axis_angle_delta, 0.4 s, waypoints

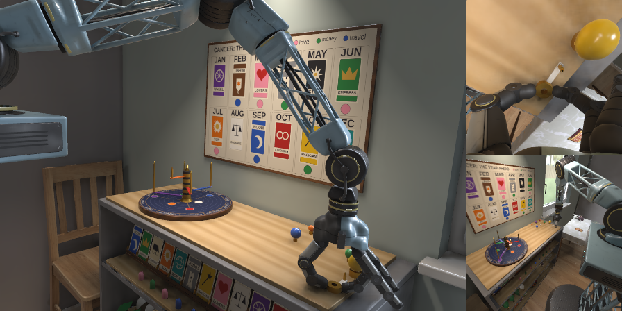R 533 -557 896, 0 0 -100, 36 -93 0, 27, tips 0 -27 158, 30 125 156, 0 24 160, -30 121 160. Camera -181 -782 1301, 80 58 -16, 59 -80 5

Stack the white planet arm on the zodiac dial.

position: 0.0 0.0 -0.1; gripper: 0.8; thumb: 0.0 1.8 -1.0; index: 0.0 -1.2 1.0; middle: 0.0 -2.8 -1.7; ring: 0.0 -0.9 0.7
